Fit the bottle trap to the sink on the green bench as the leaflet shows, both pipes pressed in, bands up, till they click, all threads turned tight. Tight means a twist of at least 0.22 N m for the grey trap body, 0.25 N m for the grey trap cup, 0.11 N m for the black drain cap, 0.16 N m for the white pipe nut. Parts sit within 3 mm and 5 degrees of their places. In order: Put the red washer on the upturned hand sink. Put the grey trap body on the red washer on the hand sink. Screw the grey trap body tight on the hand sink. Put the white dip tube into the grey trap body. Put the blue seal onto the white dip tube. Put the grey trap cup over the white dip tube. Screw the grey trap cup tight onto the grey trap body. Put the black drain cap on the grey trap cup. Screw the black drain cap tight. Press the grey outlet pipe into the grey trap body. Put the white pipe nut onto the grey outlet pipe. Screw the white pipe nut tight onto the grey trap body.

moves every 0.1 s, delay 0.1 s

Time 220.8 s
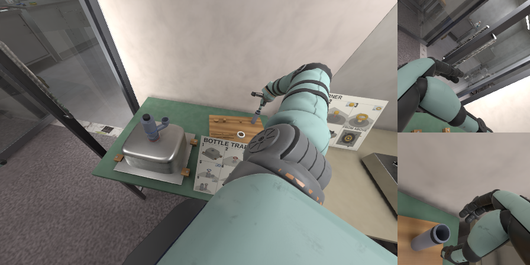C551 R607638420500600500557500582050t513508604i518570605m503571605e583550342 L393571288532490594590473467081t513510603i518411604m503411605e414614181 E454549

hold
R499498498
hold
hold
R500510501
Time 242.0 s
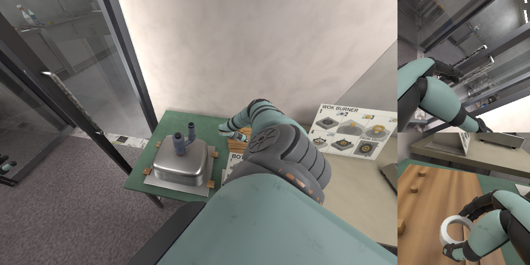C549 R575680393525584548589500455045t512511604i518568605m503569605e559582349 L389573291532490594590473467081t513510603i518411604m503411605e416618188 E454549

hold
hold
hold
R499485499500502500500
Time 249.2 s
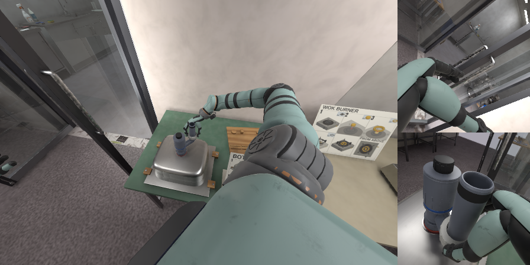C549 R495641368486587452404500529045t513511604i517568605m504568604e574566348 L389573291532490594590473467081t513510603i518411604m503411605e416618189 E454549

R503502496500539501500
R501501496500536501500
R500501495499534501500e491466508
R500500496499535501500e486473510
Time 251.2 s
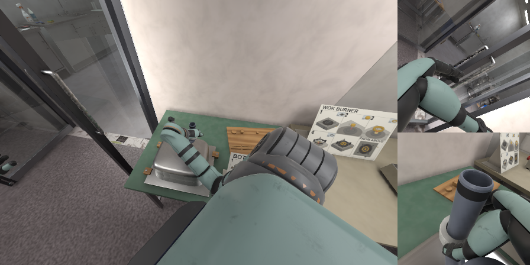C549 R495641367493587549599500514044t514512604i518569605m504569605e524627292 L389573291531490594590473467081t513510603i518411604m503411605e417618189 E454549

Rt498519497
hold
Rt498510499i499493500m500497500
Rt500501500i499500500m500501500
Rt500499500i500501500
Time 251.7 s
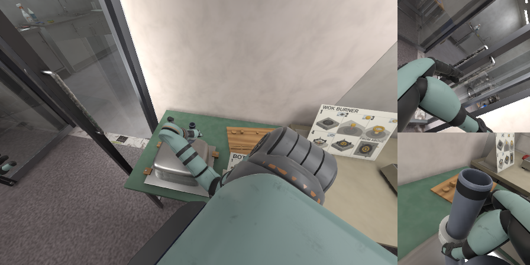C549 R495641367494587550599499513045t514511604i518569605m504569605e523627292 L389573291532490594590473467081t513510603i518411604m503411605e417618189 E454549

Rt500499500i500502500m500502500
Rt499498500i500502500m500502500
Rt499498500i500503500m500503500
Rt498491500i500506500m500507500
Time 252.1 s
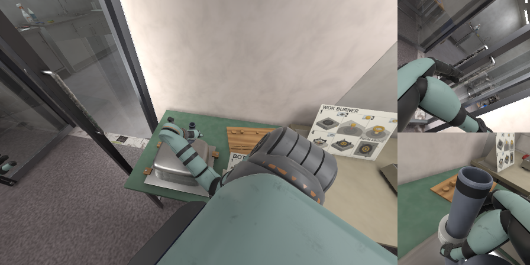C549 R495642367494587550599500513050t515509604i518571605m504571605e523627292 L389573291532490594590473467081t513510603i518411604m503411605e417618189 E454549

Rt498491500i500504500m499505500
Rt498492500
Rt498495499m499500500
R501498500501491501500e512503498
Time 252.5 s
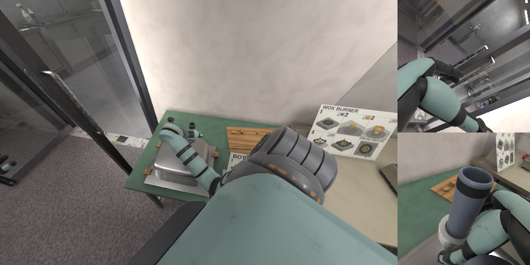C549 R495642367494587550599500513063t513500605i518576605m504576605e523627292 L389573291532490594590473467081t513510603i518411604m503411605e417618189 E454549

R502498500501476501500
R504498500502465501500t499500500
R505498500502461501500
R504499501501460501500t500503500
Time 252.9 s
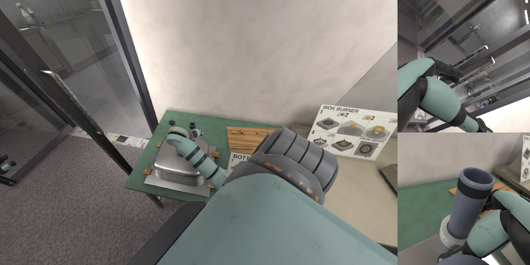C549 R495641368474585545587500550064t512499604i518576605m503576605e547628296 L389573291532490594590473467081t513510603i518411604m503411605e417618189 E454549

R503499501501460501500e576475530
R503498502501460502500t501502500
R502498502500460502500
R501498502499460502500e558445537
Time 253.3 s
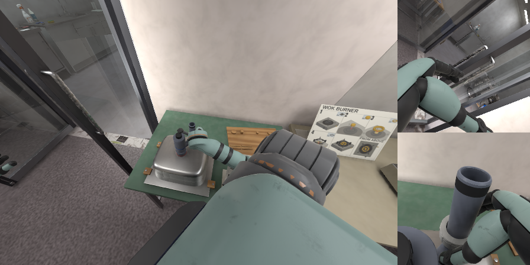C549 R495642368452585524544499590062t512502604i518576605m503576605e576614309 L389573291532490594590473467081t513510603i518411604m503411605e417618189 E454549

R501498502499460502500
R501498502500460501500e533435539
R500497502500460501500
R500496502499465501500
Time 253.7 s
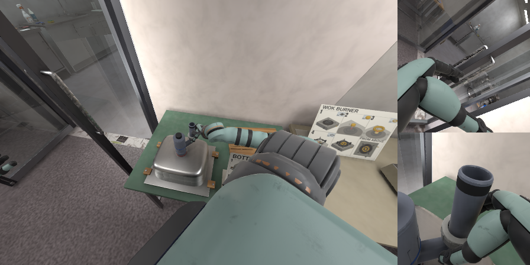C549 R494642367447584492485500599062t513502604i518576605m503576605e590588326 L389573291532490594590473467081t513510603i518411604m503411605e416618189 E454549

R500496503499473501500e494443536
R499497502500478501500e486448533
R499497500500479500500
R499497500500482500500
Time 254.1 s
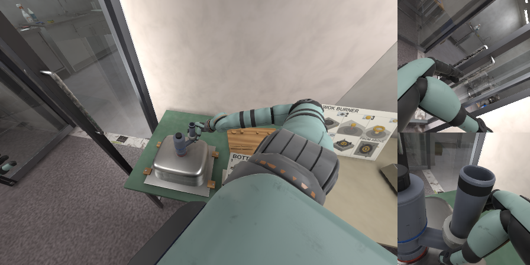C549 R494642367454584471447500585062t513502604i518576605m503576605e585566340 L389573291531490594590473467081t513510603i518411604m503411605e417618188 E454549

R500496503500487500500
R501496503500489500500
R502496502500489500500
R502498499500488499500
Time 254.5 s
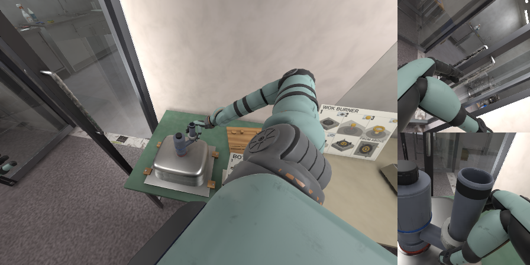C549 R494641368460584463431499573062t513502604i518576605m503576605e572551350 L389573291531490594590473467081t513510603i518411604m503411605e417618188 E454549

R501498498500488499500
R500499498500487500500
R498499499500478500500
R497499499500467499500
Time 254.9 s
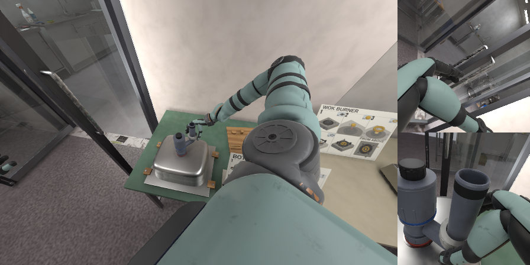C549 R494641368468584455418499557062t513502604i518576605m503576605e563547354 L389573291532490594590473467081t513510603i518411604m503411605e417618188 E454549

R498499499500462499500
R497499499500461499500e462511509
R497498499500461499500
R498499498500463499500
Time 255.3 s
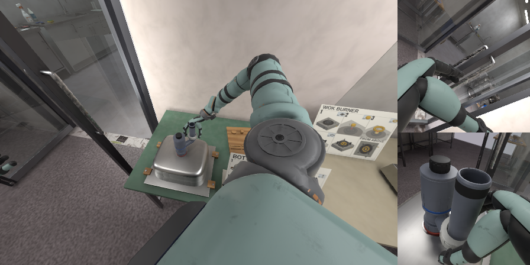C549 R495641368498584446400500504062t513502604i518576605m503576605e546550357 L389573291532490594590473467081t513510603i518411604m503411605e417618188 E454549

R498498498500476500500
R498498498500491500500
R500499498500498500500
hold
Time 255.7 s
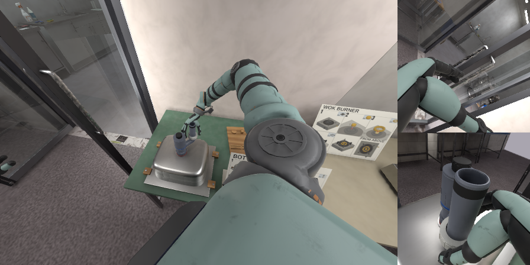C549 R495641368514584447403500475062t513502604i518576605m503576605e540553358 L390572291532490594590473467081t513510603i518411604m503411605e417618188 E454549

R500499498
hold
Re507505499
Re511509499
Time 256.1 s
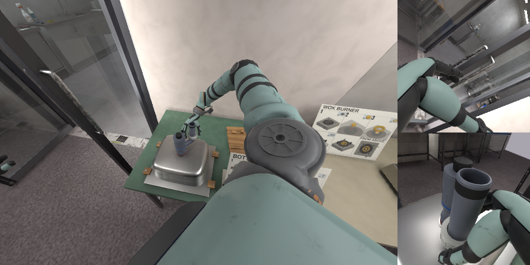C549 R494641367514584447403500475062t513502604i518576605m503576605e541554358 L389572291532490594590473467081t513510603i518411604m503411605e417618188 E454549

Re511510499
Re509509499
hold
hold
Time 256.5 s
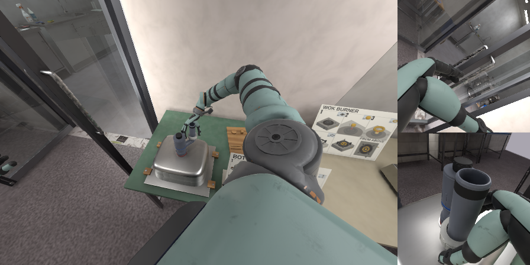C549 R494641367514584447403500475062t513502604i518576605m503576605e544557358 L389573291532490594590473467081t513510603i518411604m503411605e417618188 E454549

hold
Rt500504500i500498500m500497500
Rt500510500i500492500m500491500
Rt500512500i500488500m500488500
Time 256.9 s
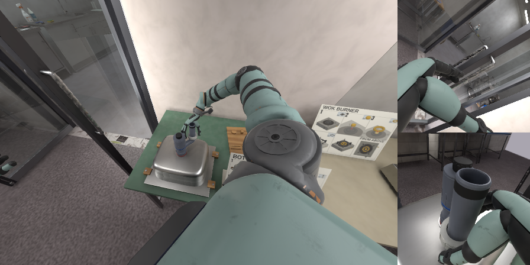C549 R494641368514584447403500475058t513504604i518575605m503574605e545557358 L389573291532490594590473467081t513510603i518411604m503411605e417618188 E454549

Rt500504500i499499500m500499500
Rt500508500i499498500m500501500
Rt501516498i499494499m500498499
R500498499500503500500t501519497i500490499m500495499
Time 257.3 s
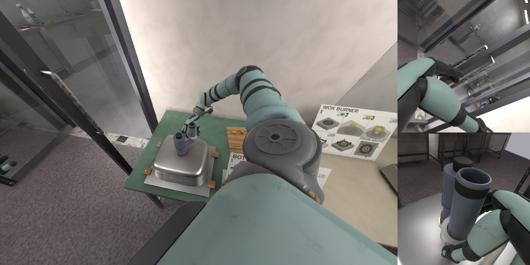C549 R494641368514584447403500475046t513510604i517568605m503570605e544557358 L389573291532490594590473467081t513510603i518411604m503411605e417618188 E454549

R500498499500516500500
R501498499500530500500t501520496i500488498m500492499
R502498499500537500500
R502498498501539501500t501521496
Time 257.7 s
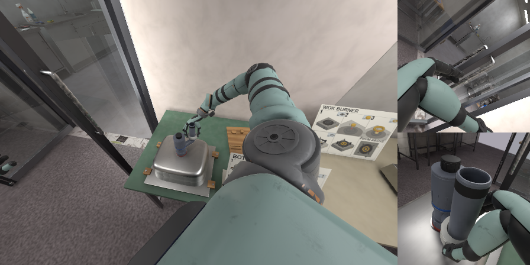C549 R494642368494584446401501513044t513511604i518567605m503568605e556554356 L389573291532490594590473467081t513510603i518411604m503411605e417618188 E454549

R502498498501539501500m501494499
R502498498500537501500
R502498498500530500500
R501498498500524500500
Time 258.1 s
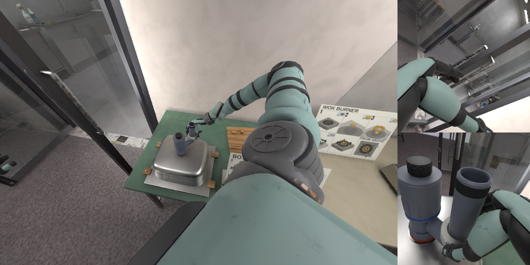C549 R494642368466584457421500562044t513511604i518567605m504568605e570552350 L389573291532490594590473467081t513510603i518411604m503411605e416618188 E454549

R500498498500521500500
R500498497500519500500
R500498497500519501500
R501499497501521501500
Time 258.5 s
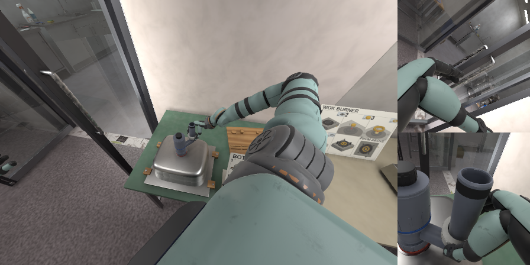C549 R494642367455584468443501582044t511512604i518567605m504569605e582561343 L389573291532490594590473467081t513510603i518411604m503411605e416618188 E454549

R501499498501523500500
R501499497501527500500t504520497m500492499e518547471
R501499497501534501500
R501498497501538501500
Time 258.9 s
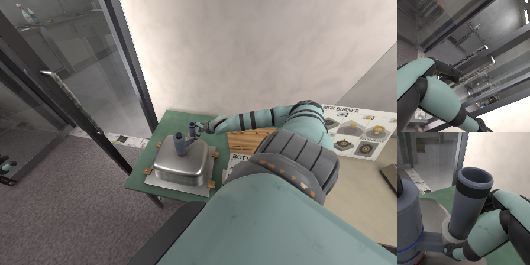C549 R495642368447584489482501598044t513512604i518568605m504569605e590581331 L389573291532490594590473467081t513510603i518411604m503411605e417618188 E454549

R501498496501539501500e486562470
R500498496501539501500e473561471
R499498496501539500500e460562469
R498497496501539500500e444566457
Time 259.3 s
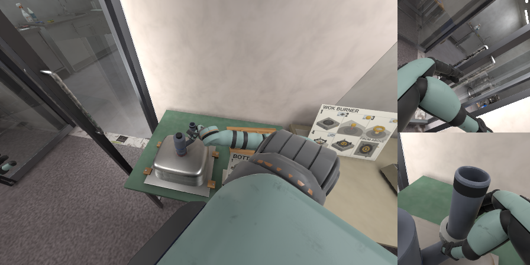C549 R495642368450584521539501592044t515511605i519567605m504568605e580607317 L389573291532490594590473467081t513510603i518411604m503411605e417618188 E454549

R499498497501539500500t499521496e430562448
R499498497500539500500
R498498496500539500500
R498498497501539500500
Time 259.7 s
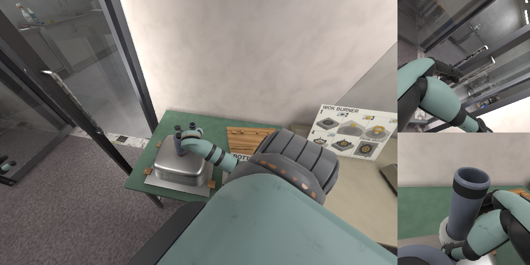C549 R496642368469584545584501555044t514510605i518566605m504567605e550627298 L389573291531490594590473467081t513510603i518411604m503411605e417618189 E454549

R498498497501539499500
R498498497500529499500
R499498497
R500498497501503500500
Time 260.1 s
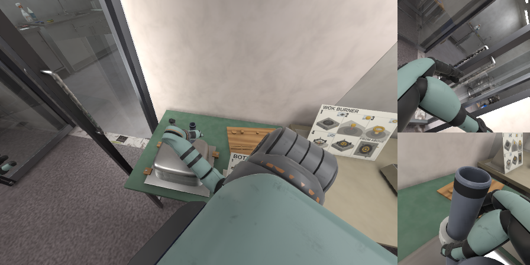C549 R496642367490584553599501517044t514510605i519566605m504567605e528628291 L390573291531490594590473467081t513510603i518411604m503411605e418618188 E454549

hold
Rt499521496i498491499m500495499
Rt499510499i499496500m500498500
Rt499500500i501500500m500501500
Rt500499500i500501500
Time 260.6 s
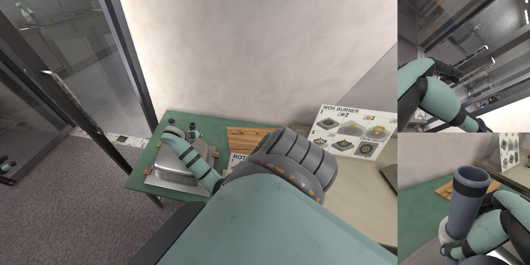C549 R496642367491584554599500516045t515510605i518567605m504568605e527628290 L390573291532490594590473467081t513510603i518411604m503411605e417618188 E454549

Rt499499500i500502500m500502500
Rt499499500i500502500m500503500
Rt499498500i500503500m500504500
Rt498494500i500507500m500507500
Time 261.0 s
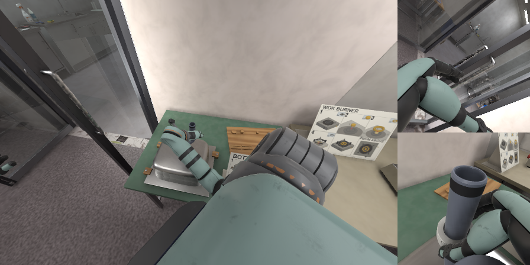C549 R495642367491584554599500516050t515507605i519569605m504570605e526628291 L389573291532490594590473467081t513510603i518411604m503411605e417618189 E454549

Rt498495500i499506500
hold
hold
R501499500500489500500t499500499
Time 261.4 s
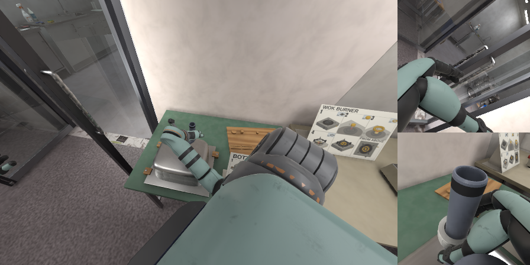C549 R495641367491584554599500517061t514502605i518575605m504576605e526628291 L389573291532490594590473467081t513510603i518411604m503411605e417618189 E454549

R503498501500474500500e543504505
R504498501500464500500
R504498501500461500500t499500500e574491525
R504499502500460500500e578479534
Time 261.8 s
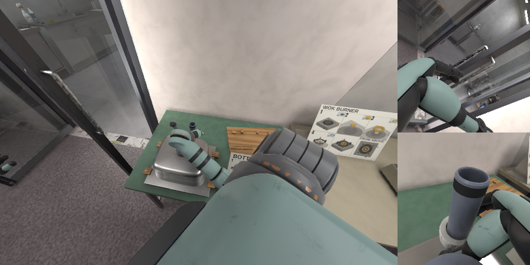C549 R495641368471584546584500554061t513502604i518576605m504576605e551628297 L389573291532490594590473467081t513510603i518411604m503411605e417618189 E454549

R503500502500460501500e575468536
R502499501499461501500
R501498501499461500500e560448538
R501498502499460500500
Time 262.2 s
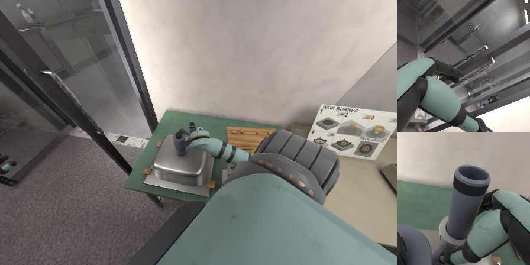C549 R495642368450584522540500591061t512503604i518576605m504576605e579611312 L389573291532490594590473467081t513510603i518411604m503411605e416618188 E454549

R501498502499460501500
R500498502499460501500
R499498502499460501500e512432541
R500496503500467501500
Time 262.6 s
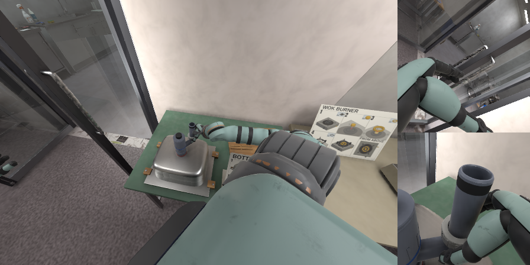C549 R494643367447584490481500598061t512503604i518576605m504576605e590584329 L389573291532490594590473467081t513510603i518411604m503411605e417618189 E454549

R501495503500476501500
R500497501500481501500
R499497500500483500500
R499497500499484500500
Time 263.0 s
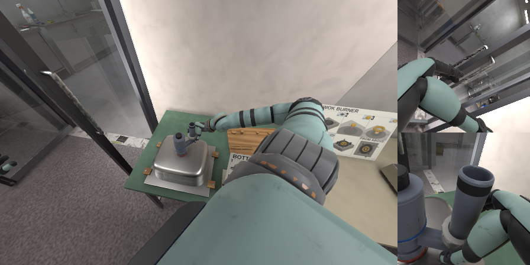C549 R494642367454584472448500585061t512503604i518576605m504576605e585567340 L389573291531490594590473467081t513510603i518411604m503411605e417618188 E454549

R499497501500486500500
R501497503501489500500
R501497501500489500500e472473517
R502497499500489500500
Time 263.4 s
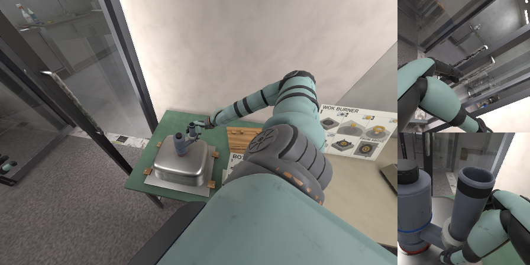C549 R494642368459584464432499573061t512503604i518576605m504576605e573552349 L389573291531490594590473467081t513510603i518411604m503411605e417618188 E454549

R501498498500489499500
R500499498500488499500
R500499499500487499500
R498499500500478500500
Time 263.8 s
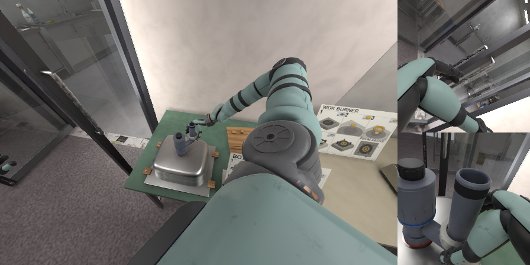C549 R494641368467584457420499560061t512503604i518576605m504576605e566548352 L389573291532490594590473467081t513510603i518411604m503411605e417618188 E454549

R497499500500468500500
R497499499500463499500
R497498499500461499500
R497498499500461499500
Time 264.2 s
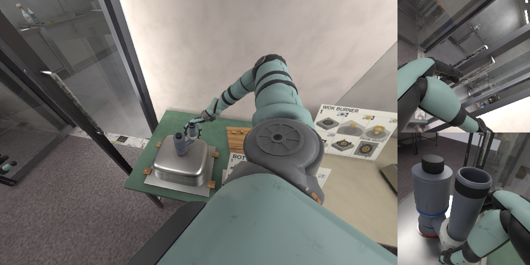C549 R494642368491584446401499516061t512503604i518576605m504576605e550550357 L389573291531490594590473467081t513510603i518411604m503411605e417618188 E454549

R497498498500463499500
R498499497500476500500e475514502
R499499497500491500500
hold
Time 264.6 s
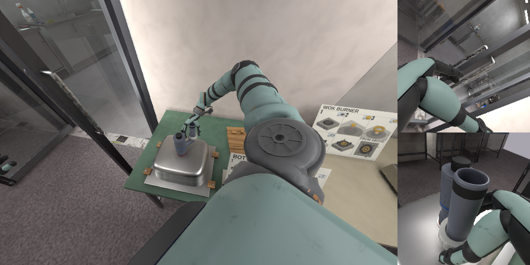C549 R495642368515584447404500473061t512503604i518576605m504576605e540554358 L389573291532490594590473467081t513510603i518411604m503411605e417618188 E454549

hold
hold
Re507506499
Re514513499
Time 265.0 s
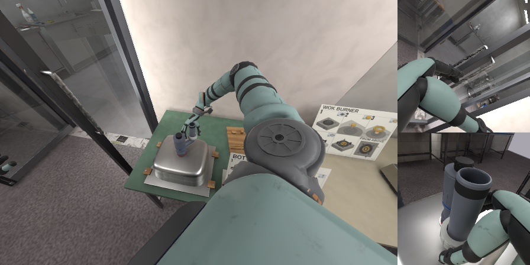C549 R494642368515584448404500473061t512503604i518576605m504576605e541555358 L389573291532490594590473467081t513510603i518411604m503411605e417618188 E454549

Re516515498
Re516515497
Re514516497
Re513517496
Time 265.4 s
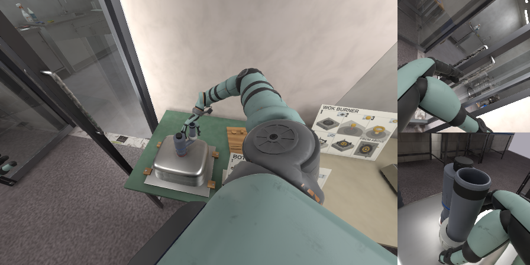C549 R494642367515584448404501473061t512503604i518576605m504576605e548562357 L389573291532490594590473467081t513510603i518411604m503411605e417618188 E454549

Re511517496
Re511519495
Re509518495
hold
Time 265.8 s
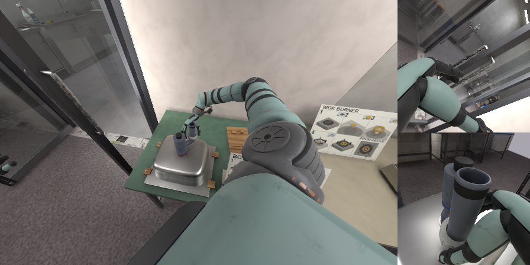C549 R494642368515584448404501473061t512503604i518576605m504576605e553569355 L389573291532490594590473467081t513510603i518411604m503411605e417618188 E454549

hold
hold
Rt500505500i500496500m500496500
Rt500510500i500490500m500490500
Rt500512500i500489500m500488500
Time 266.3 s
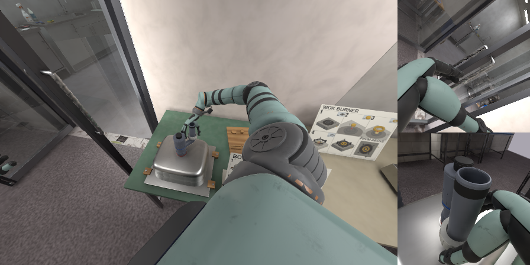C549 R494642368515584448404500473056t512505604i518573605m504574605e553569354 L389573291532490594590473467081t513510603i518411604m503411605e417618188 E454549

Rt501504500i500498500m500499500
Rt501509500i500497500m500501500
Rt501517498i499493499m500499499
R500498499500505500500t501519498i499490499m500496499
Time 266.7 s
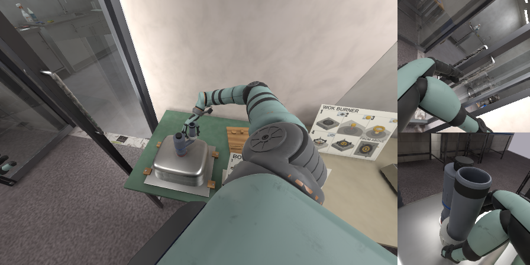C549 R494642368515584448404500473046t513510605i518568605m504569605e553569354 L389573291532490594590473467081t513510603i518411604m503411605e417618188 E454549

R501498499500519500500t501521496i499487498m500493499
R501498499500532500500
R502498499500538501500i500487498
R503498499501539501500
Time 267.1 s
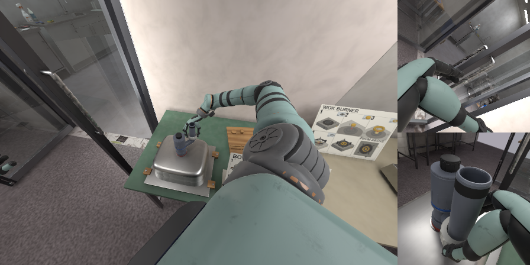C549 R494642368493584446401500514044t512510604i518566605m504568605e567566351 L389573291532490594590473467081t513510603i518411604m503411605e417618188 E454549

R503498499500539500500
R502498498500539500500
R502498498500538501500
R502498498501538501500
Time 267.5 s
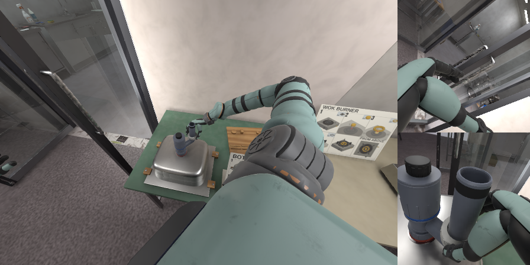C549 R494642368464584459425501566044t512511604i518566605m504568605e578559346 L389573291532490594590473467081t513510603i518411604m503411605e417618188 E454549

R502498498501539501500e504489498
R502498497500539500500
R502499497500538499500e501509499
R501499496501538499500e502524497
